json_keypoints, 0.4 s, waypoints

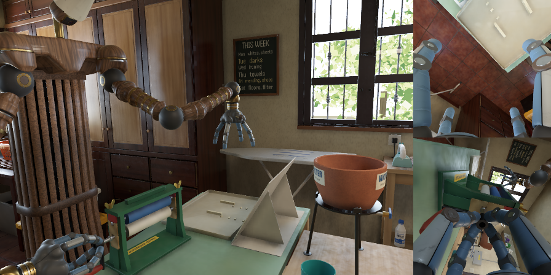R 559 -316 126, 15 99 -5, 52 -3 85, 17, tips 0 -18 178, 19 0 178, 0 18 179, -17 0 178. L 607 565 299, 0 0 -100, 4 -100 0, 195, tips 0 110 179, 110 0 179, 0 -110 179, -110 0 179. Base. Camera 1307 -862 596, -51 84 -17, 86 51 -4
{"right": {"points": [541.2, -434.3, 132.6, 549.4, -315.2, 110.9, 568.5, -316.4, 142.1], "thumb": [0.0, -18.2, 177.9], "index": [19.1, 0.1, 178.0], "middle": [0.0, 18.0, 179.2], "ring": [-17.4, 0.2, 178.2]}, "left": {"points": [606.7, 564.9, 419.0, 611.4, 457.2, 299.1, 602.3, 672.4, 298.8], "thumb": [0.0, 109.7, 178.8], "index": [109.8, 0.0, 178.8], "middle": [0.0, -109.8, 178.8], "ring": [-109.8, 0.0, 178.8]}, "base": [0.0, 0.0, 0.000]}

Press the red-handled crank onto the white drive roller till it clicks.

{"right": {"points": [542.1, -422.3, 132.6, 554.6, -303.5, 116.9, 566.1, -304.2, 135.8], "thumb": [0.0, -5.5, 170.5], "index": [2.4, 0.1, 168.4], "middle": [1.0, -0.9, 168.3], "ring": [0.5, 2.0, 167.4]}, "left": {"points": [606.8, 564.8, 418.9, 611.6, 457.1, 299.1, 602.4, 672.3, 298.8]}, "base": [0.0, 0.1, 0.000]}
